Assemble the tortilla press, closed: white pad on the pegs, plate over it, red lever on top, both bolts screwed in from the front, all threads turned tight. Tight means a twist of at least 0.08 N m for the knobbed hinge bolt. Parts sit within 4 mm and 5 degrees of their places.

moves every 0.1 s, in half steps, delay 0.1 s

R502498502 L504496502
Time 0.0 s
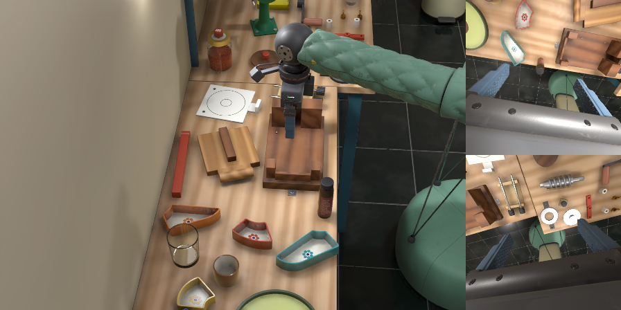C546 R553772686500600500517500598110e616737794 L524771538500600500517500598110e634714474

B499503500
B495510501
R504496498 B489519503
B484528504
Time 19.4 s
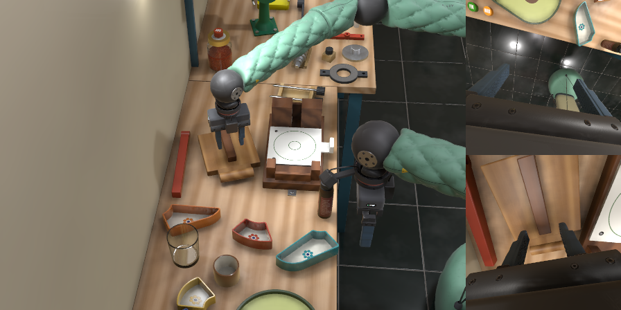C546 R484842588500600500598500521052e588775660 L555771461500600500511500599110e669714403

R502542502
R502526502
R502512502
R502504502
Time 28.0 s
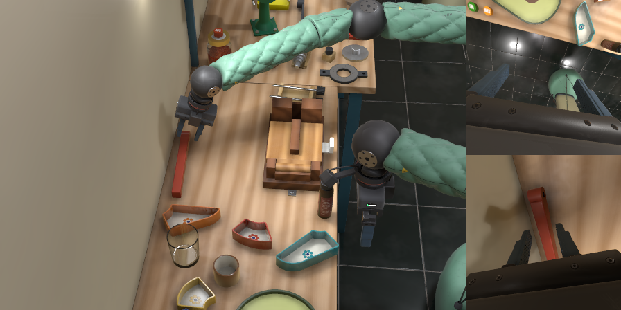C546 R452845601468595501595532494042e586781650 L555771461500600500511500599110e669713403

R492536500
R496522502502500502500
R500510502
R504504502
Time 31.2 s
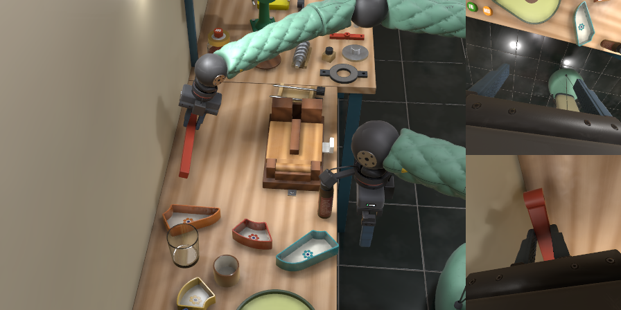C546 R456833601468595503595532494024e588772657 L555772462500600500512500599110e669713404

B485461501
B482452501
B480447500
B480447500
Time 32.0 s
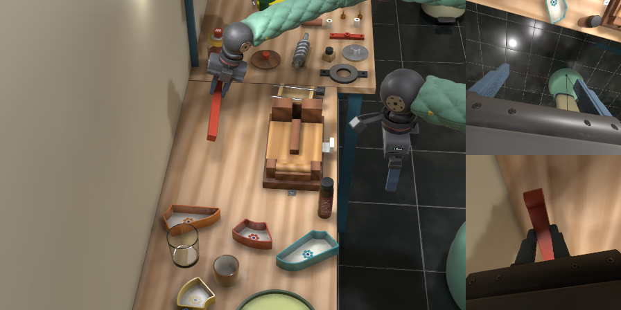C546 R475833637468595502594532494024e607773692 L574771498500600500511500599110e688714439

hold
hold
hold
hold
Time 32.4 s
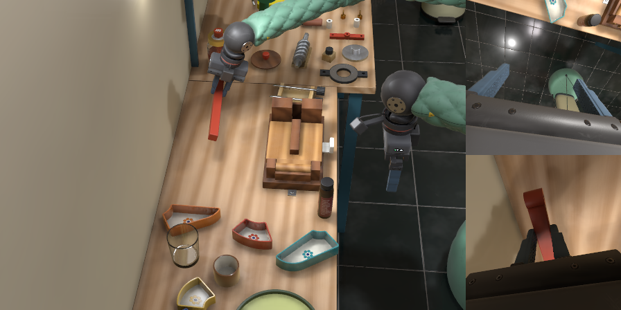C546 R475833637468595503594532494024e607772693 L574772497500600500511500599110e688714440

hold
hold
hold
hold
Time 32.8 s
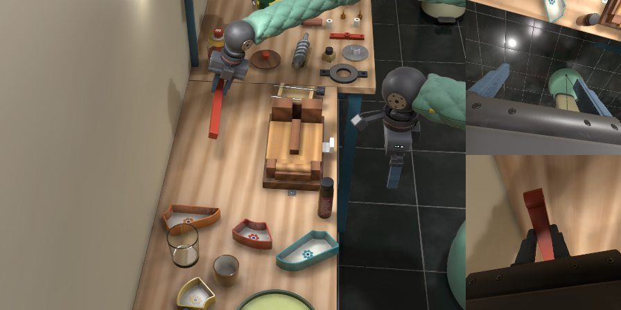C546 R476832638468595502594532494024e608772694 L574771498500600500512500599110e688713440

hold
R516492496
R532488488
R554480476498502498500
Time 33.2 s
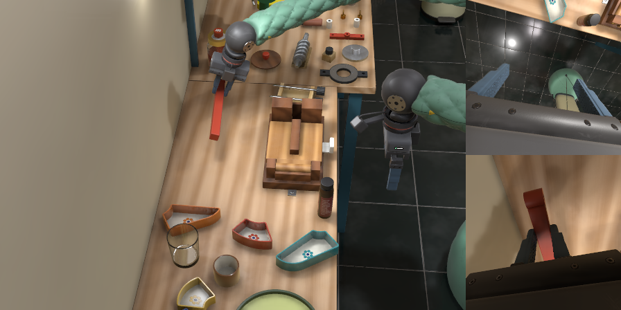C546 R478832636467595503594533494024e608770696 L574771498500600500511500599110e688713440

R572476464498502496500
R584470454500502496500
R590470450500502494500
R594470450498502494500
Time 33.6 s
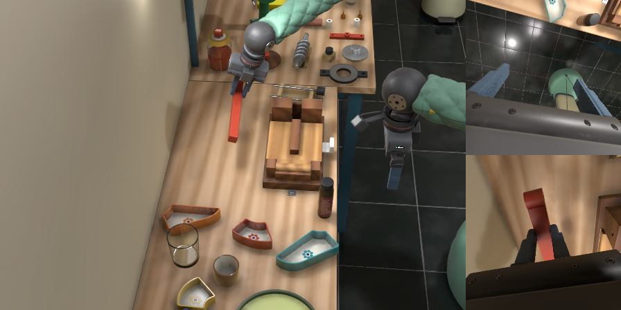C546 R495827626470595503595530493024e611764704 L574771498500600500511500599110e688714440

R594470450498502494500
R594470452498502494500
R592470452498502494500
R596468448498502494500e504474494
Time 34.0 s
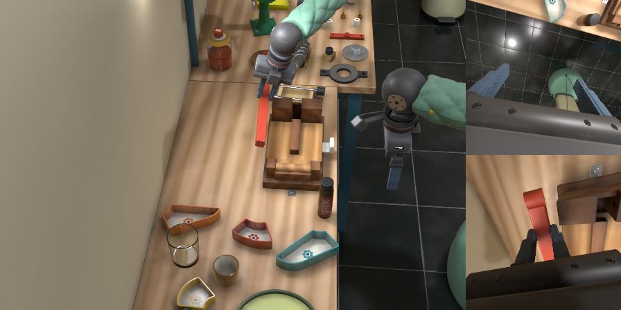C546 R512822617473596503596527491024e613759708 L574771498500600500511500599110e688713440

R594472450
R580490460500502496500
R564512470
R534524488
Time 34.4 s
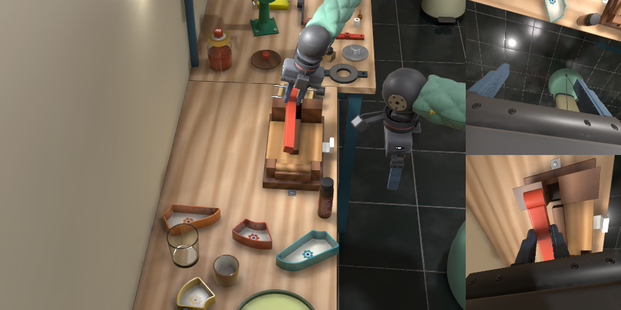C546 R530819607475597503596525490024e615752710 L574771498500600500511500599110e688713440

R514526500498502498500
R504516504
R502502502500500500500
hold
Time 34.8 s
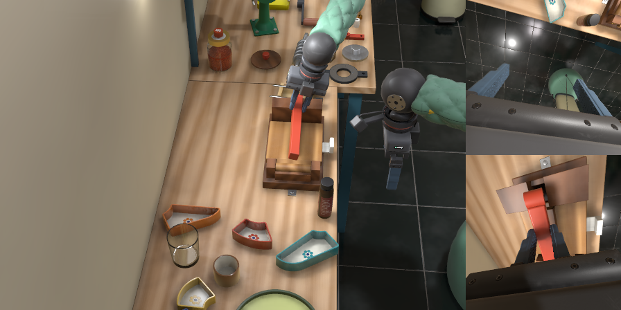C546 R533824606477597503597524489024e615754710 L574771498500600500511500599110e688713440

hold
hold
hold
R502498504
hold
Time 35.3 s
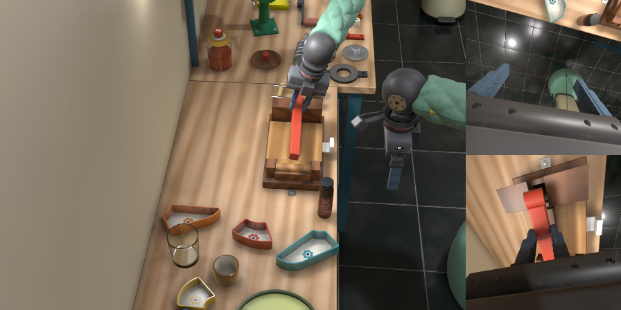C546 R533823606476597503597524489024e615754710 L574771498500600500511500599110e688713440

R504496504
hold
hold
R502496500
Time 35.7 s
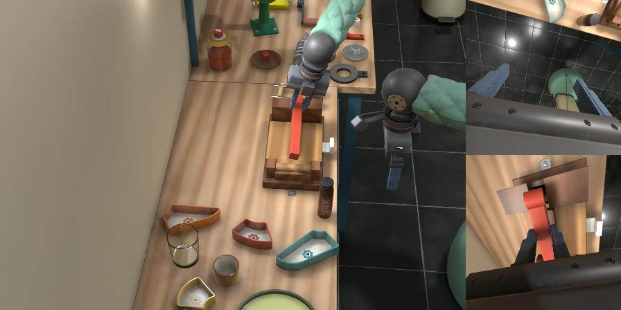C546 R533823606476597503597524489024e615754711 L574771498500600500511500599110e688713440

hold
R502498500502502500500
R502500500
R502502502
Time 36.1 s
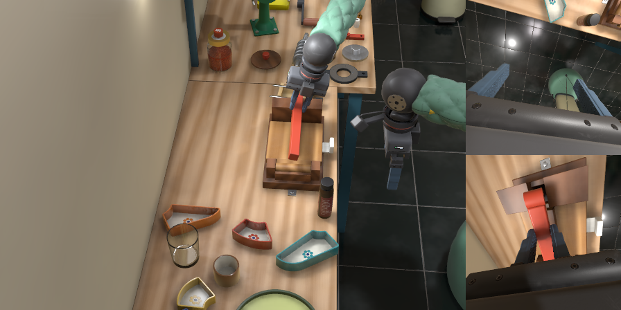C546 R533824606477597504596524489024e615754710 L574771498500600500511500599110e688713440

R502506506
R502506506
R504504502500500500500
R506502500500500498500
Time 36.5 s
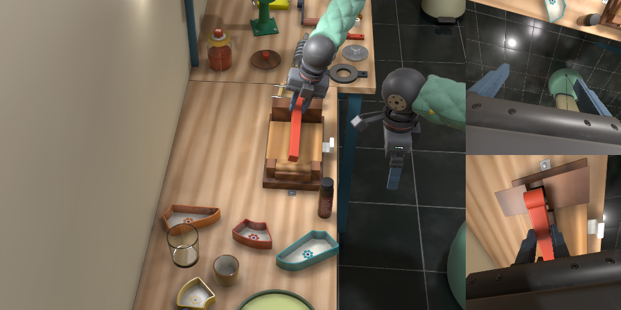C546 R533826606477597504596524489024e615755710 L574771498500600500511500599110e688713440

R506502500498500490500
R502502502496500480500
R500506502496500474500
R498508502496500474500
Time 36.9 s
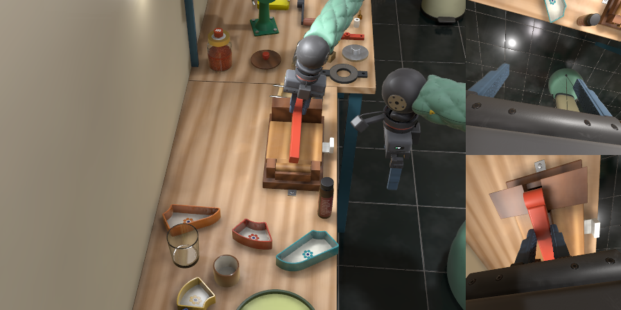C546 R533827606490599503599510488024e613759707 L574771498500600500511500599110e688713440

R500510502498500480500
R500512502500500490500
R502516502500500496500
R502518502
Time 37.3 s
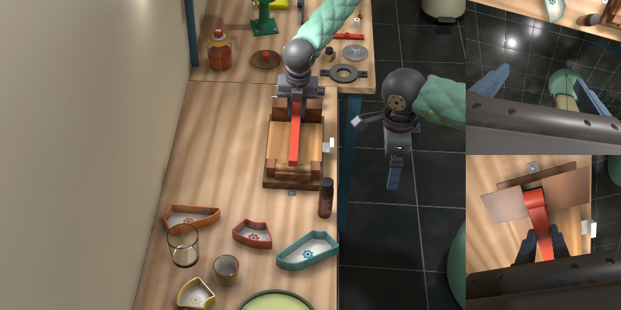C546 R532831606500600502599500488024e611763705 L574771498500600500511500599110e688713440

R502516500
R502510500
hold
hold
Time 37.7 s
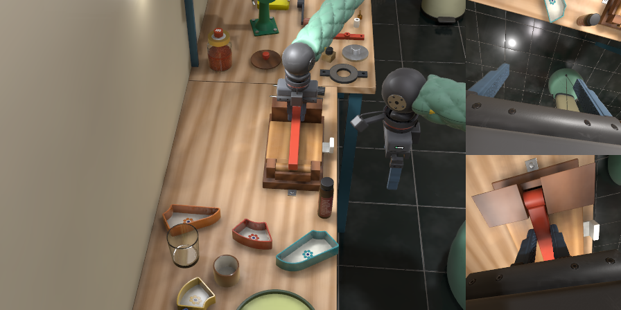C546 R532834606500600501599500488024e611765705 L574771498500600500511500599110e688713440

hold
R502502504502500500519
hold
R502500502
hold
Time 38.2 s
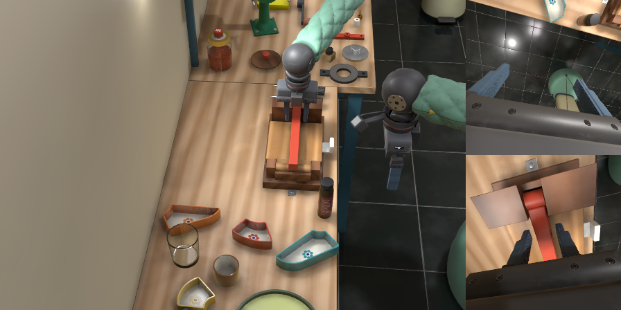C546 R532834606500600501599500488043e611765705 L574771498500600500511500599110e688713440

R504486502
R504472502
R504454504500496500500
R508434508502490500500
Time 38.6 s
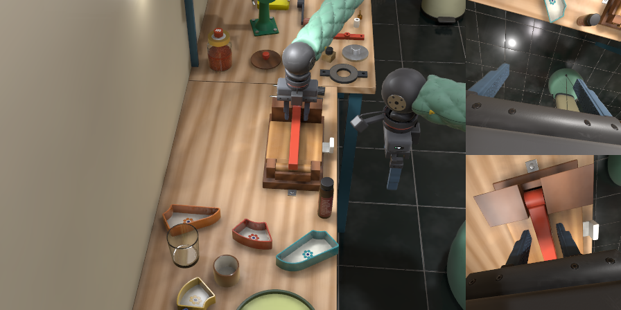C546 R532832606500600502599500488043e611763705 L574771498500600500511500599110e688713440

R512436518506482502500
R518458528512474502500e504474496
R520482534514468500500e504482498
R520492534514466500500
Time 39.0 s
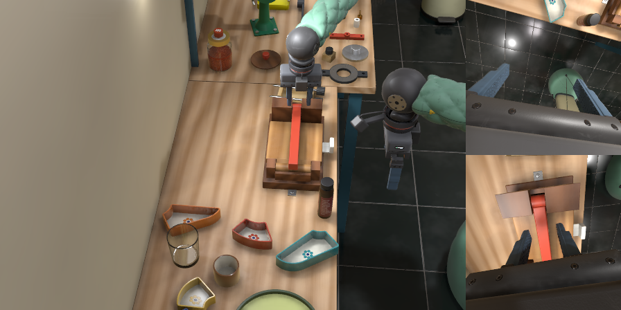C546 R535820610498600508600501504043e614755707 L574771498500600500511500599110e688713440

R518494536514466502500
R520494534514466504500
R520494534514466504500
R520494534514466506500
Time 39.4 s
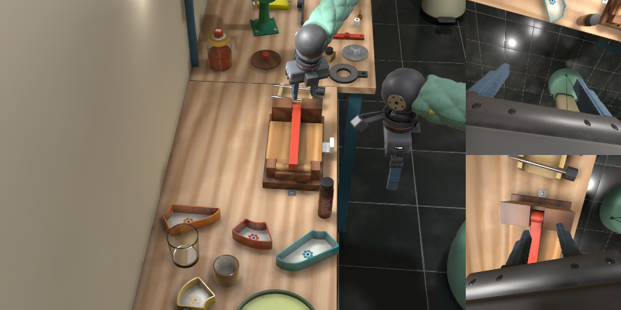C546 R538820617494599516596501527043e616752711 L574771498500600500511500599110e688713440

R518494534514466506500
R518496534514468506500
R518496532512468506500
R518496532512466508500
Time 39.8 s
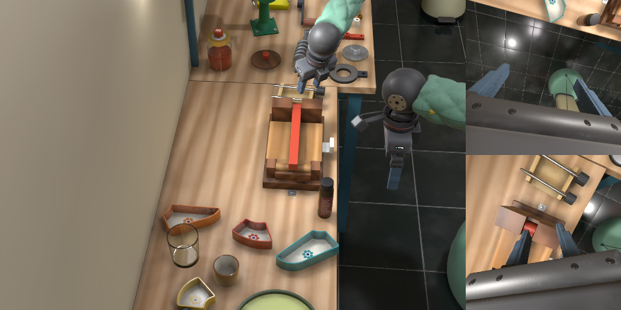C546 R542819624485596524586501551043e619749717 L574771498500600500511500599110e688714440

R516496532510466510500
R516498530510466510500
R516500532510466510500
R518506530510468510500e516496530
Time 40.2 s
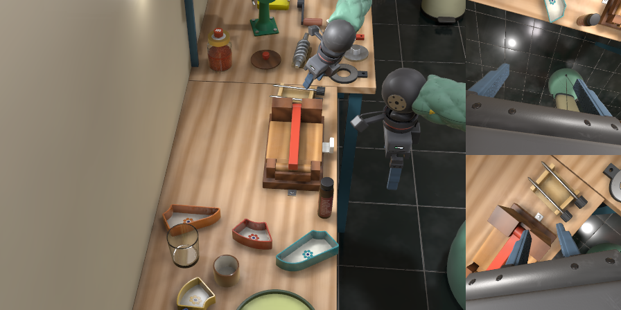C546 R546819631470592526567501574043e624746727 L574771498500600500511500599110e688714440

R518514532508466512500e516502532
R516522528508466512500
R516532528506468512500
R518540528506468512500
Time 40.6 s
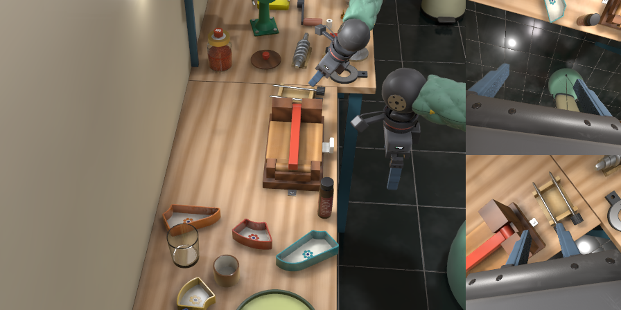C546 R549824637456587523546501589043e630746737 L574771498500600500511500599110e688714440

R516544526506468512500
R514550524504470512500
R512546518502478510500
R508538510
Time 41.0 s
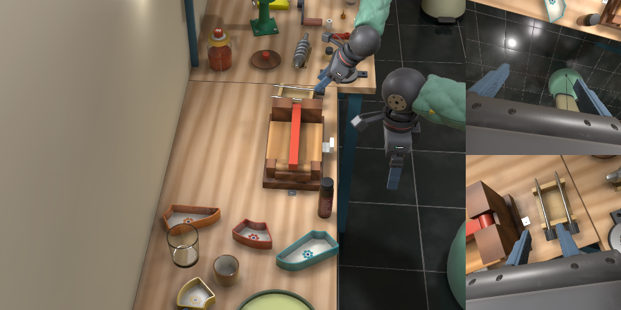C546 R552834643444582514525500597043e634752745 L574771498500600500511500599110e688714440

R504524502
hold
hold
R502496502500500500500
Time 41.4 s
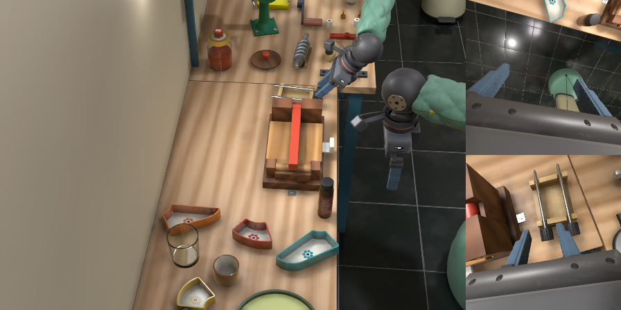C546 R552839643443581513523500597043e633754745 L574771498500600500511500599110e688714440

hold
R502504504
R502516504
R500532504e486518486
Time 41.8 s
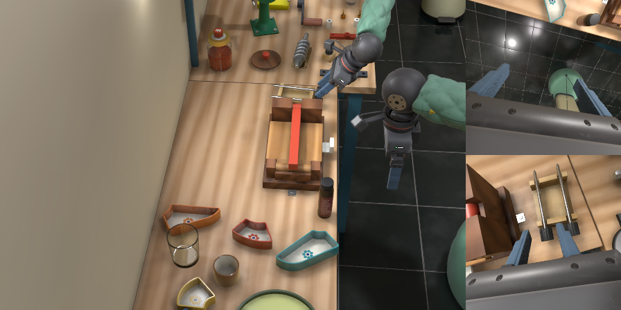C546 R552840643443581513523500597043e633755746 L574771498500600500511500599110e688714440

R500546502
R502548502
R504536502
R502520502
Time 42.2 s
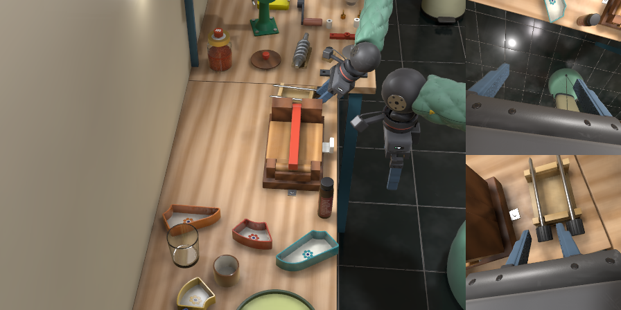C546 R552850643443581513523500597043e631760744 L574771498500600500511500599110e688714440

R502510502
hold
hold
R502498500500500500476
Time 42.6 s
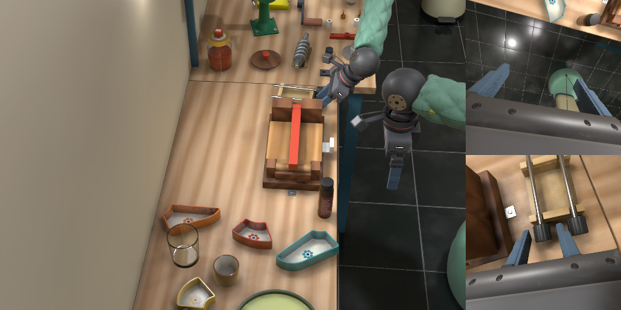C546 R552852643443581513523500597043e631761744 L574771498500600500511500599110e688714440

hold
hold
R502496502
hold
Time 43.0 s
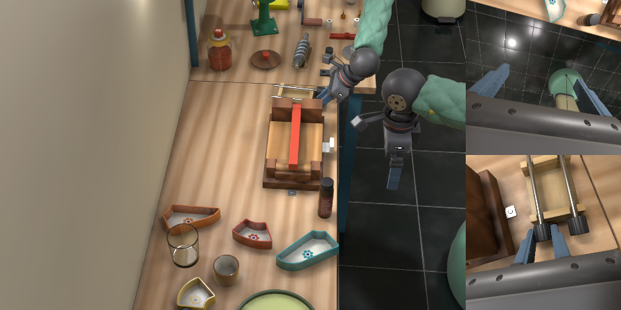C546 R552852643443581513523500597025e630761744 L574771498500600500511500599110e688714440

hold
hold
R502496502500500500490
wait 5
R502484502
R502468502
R504442502
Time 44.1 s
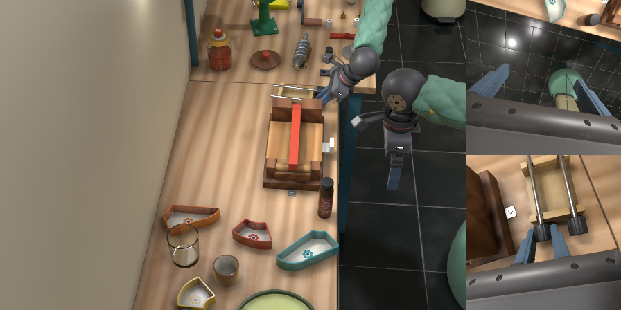C546 R552850643443581513523500597025e631759745 L574771498500600500511500599110e688714440

R510422500
R530414490e512456500
R554424480500498500500e510456494
R578452472500496500500
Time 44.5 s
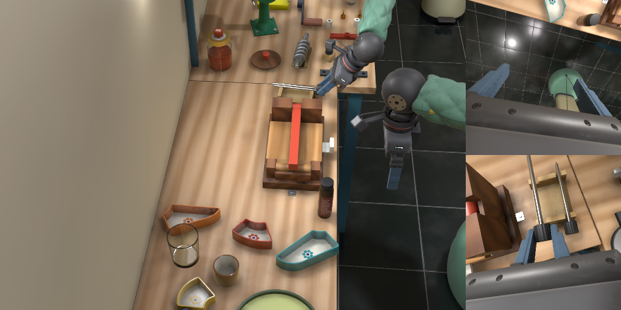C546 R556835642443581513523500597025e635749746 L574771498500600500511500599110e688714440

R594478468
R598494466500498500500
R600498462500496500500e488492478
R596500458500496500500e482492470
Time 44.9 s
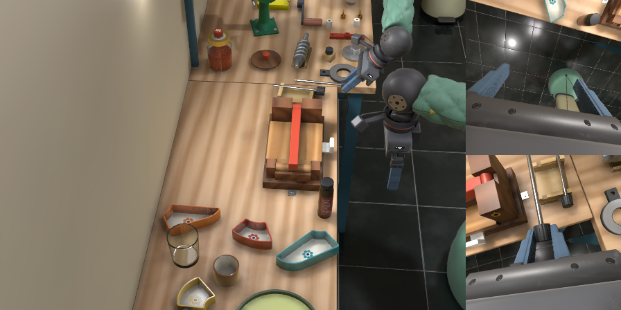C546 R573830635442581512520500598025e635747745 L574771498500600500511500599110e688714440

R596498454500494500500e478492462
R588498444500494498500e470494450
R570498434500492498500e464496438
R526508434500492500500e460510436
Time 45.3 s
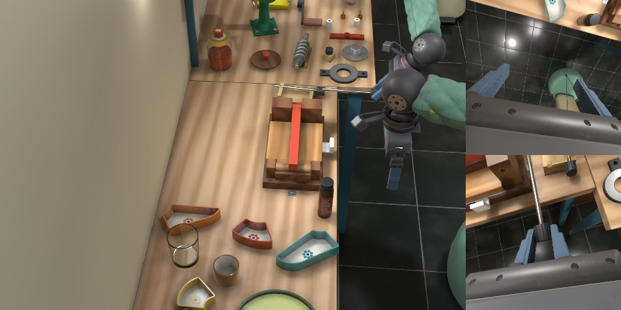C546 R595830623442581509516500599025e629743734 L574771498500600500511500599110e688713440

R486518442500492500500e464516444
R474522470
R482520492
R494510504
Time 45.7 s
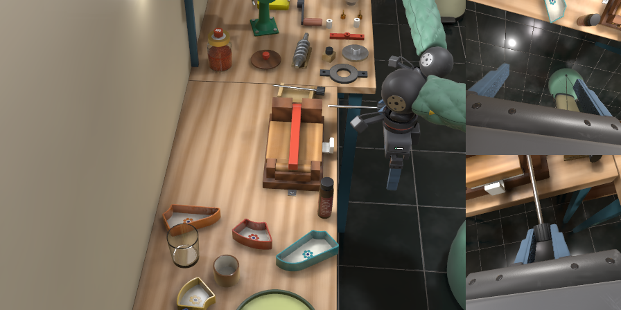C546 R594834613442581507512499599025e625745727 L574772498500600500511500599110e687714440

R502502504
hold
hold
hold
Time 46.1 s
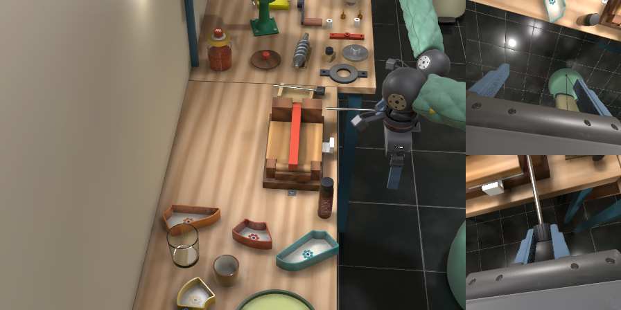C546 R593836613442581507511500599025e624747727 L574771498500600500511500599110e688714440

hold
R496498502
R490498502498500502500
R484498504
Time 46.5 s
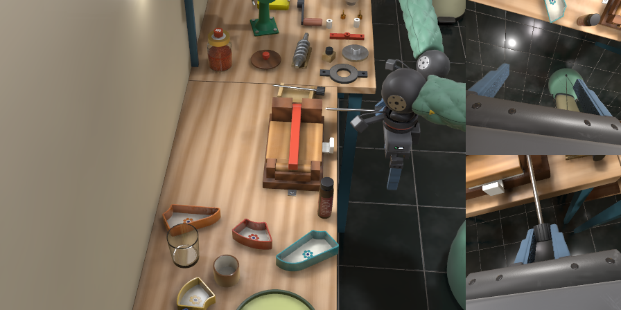C546 R592836613442581507511500599025e624747727 L574771498500600500511500599110e688714440

R478498504
R470498504
R460496506
R446496508
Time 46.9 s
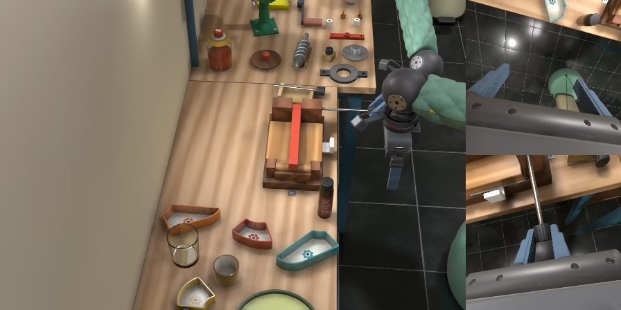C546 R587836613442581506511500599025e624748728 L574771498500600500511500599110e688714440

R434496508
R428498510
R426496510e492512490
R430496510e492508490
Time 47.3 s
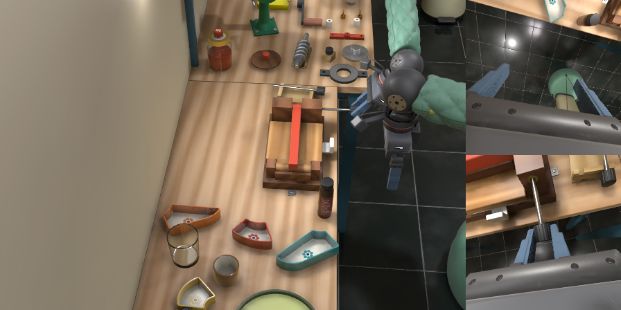C546 R573836615442581506512500599025e624750729 L574771498500600500511500599110e688714440

R438496508
R450496506
R464496506
R480496504
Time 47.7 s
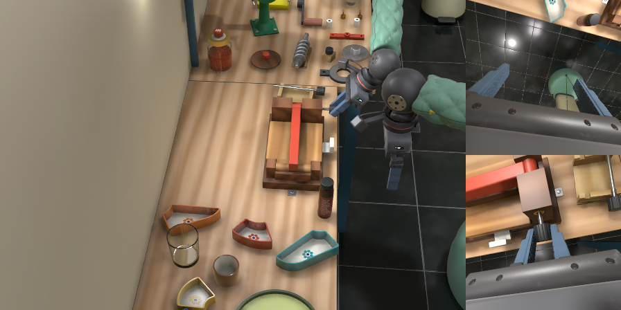C546 R558836617442581506511500599025e623751728 L574771498500600500511500599110e688713440

R490496502
R494498502
R494498504500500502518
hold
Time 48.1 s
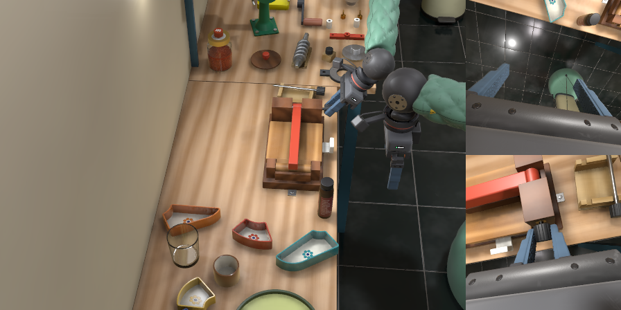C546 R556836617442581506512500599025e623751728 L575771498500600500511500599110e688713440

hold
hold
hold
R504494500
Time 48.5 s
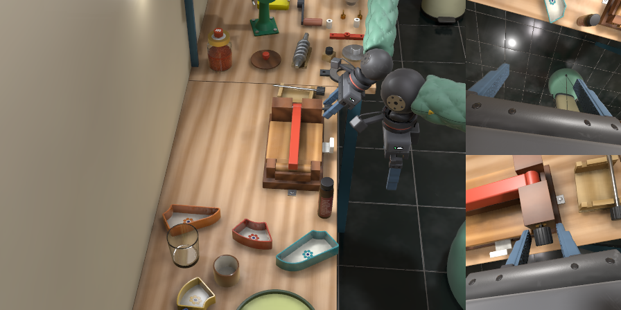C546 R555836617441581506512500599043e623751728 L574771498500600500511500599110e688713440

hold
hold
hold
R510486502
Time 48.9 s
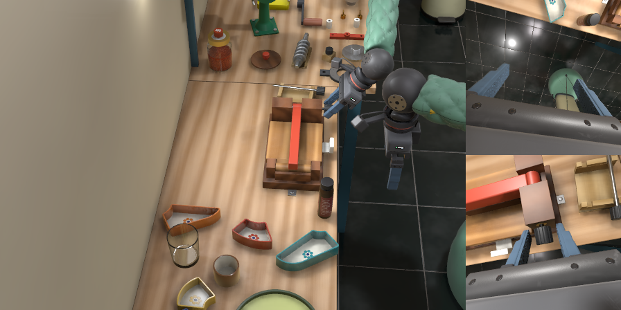C546 R555836617441581506512500599043e623751728 L574771498500600500511500599110e688713440

R520470502
R524446516
R522430534500502500500
R508430562500506500500
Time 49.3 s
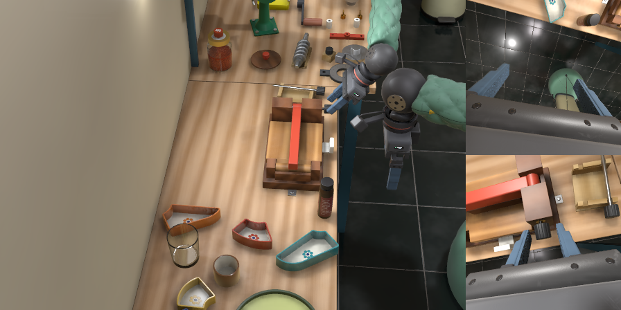C546 R558830618441581507512500599043e625748730 L574771498500600500511500599110e688713440

R496442584500508500500e542478554
R490466602500508500500e546492564
R488492606500508500500e542510564
R488526600500508498500
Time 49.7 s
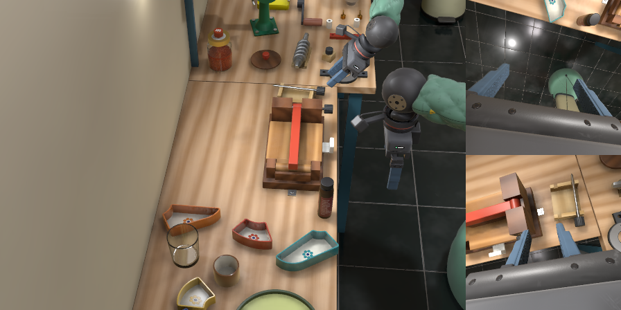C546 R558819638442581510517500599043e639743748 L574771498500600500511500599110e688714440

R490556584500508500500
R494574566502506500500
R498578548502504500500
R500556524
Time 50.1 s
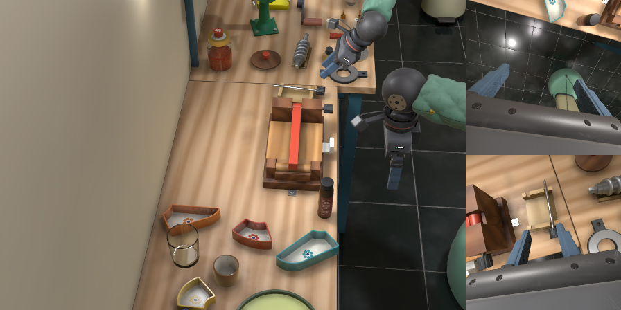C546 R556830653443581513522500598043e642750755 L574771498500600500511500599110e688714440

R502538508
R502516502
Re492502492
hold
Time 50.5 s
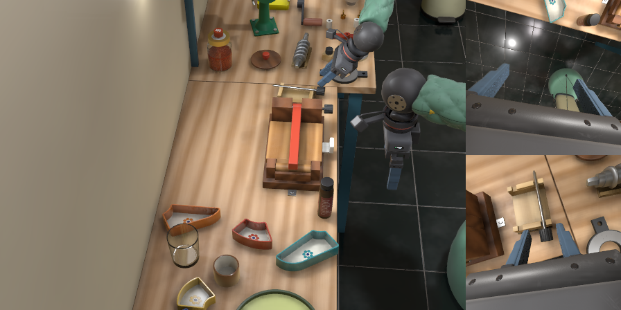C546 R555839657443581513522500597043e642755756 L574771498500600500511500599110e688714440

hold
R502512502
R502526502
R502542502
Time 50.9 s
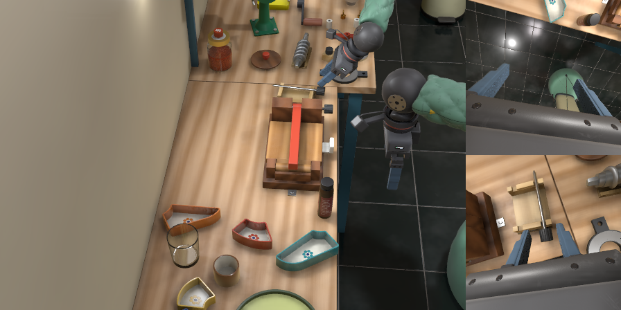C546 R555840657443581513522500597043e641755756 L574771498500600500511500599110e688714440

R502548502
R502540500
R502526500
R502512502
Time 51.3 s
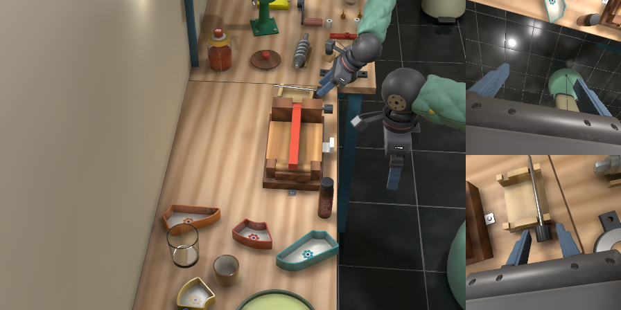C546 R555850656443581514522500597043e639761755 L574771498500600500511500599110e688714440

R504506502
hold
hold
R500498502500500500476
